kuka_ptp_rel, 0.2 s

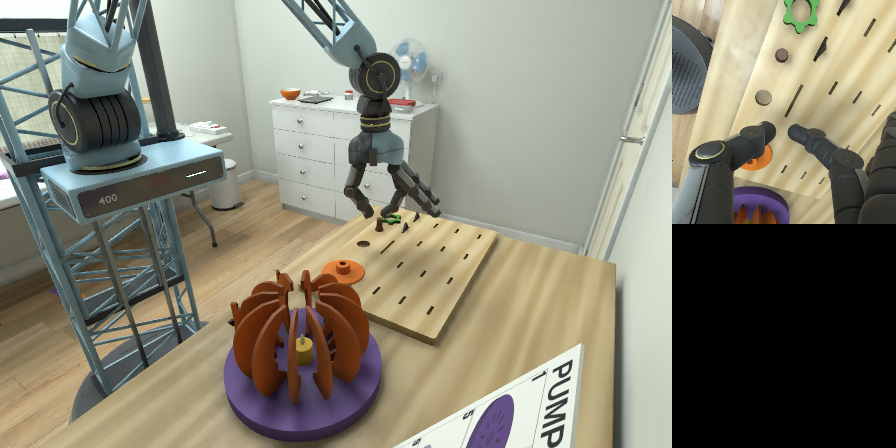R joints -9 32 30 111 -25 39 23, 583 345 119, 5 4 -100, 85 51 6, 14, tips 0 -22 175, 30 121 160, 0 15 177, -30 121 160. Torso joints 507. Camera 1031 -282 475, -60 66 -46, 74 67 -1

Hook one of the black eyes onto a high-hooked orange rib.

PTP_REL {A1 -7.07, A2 1.99, A3 -3.75, A4 -3.63, A5 0.29, A6 0.80, A7 10.81}
GRIP(12.2)
SET_index({index_x 0.0, index_y -0.1, index_z 0.8})
SET_middle({middle_x 0.0, middle_y -1.7, middle_z 0.0})
SET_ring({ring_x 0.0, ring_y -0.6, ring_z 0.6})
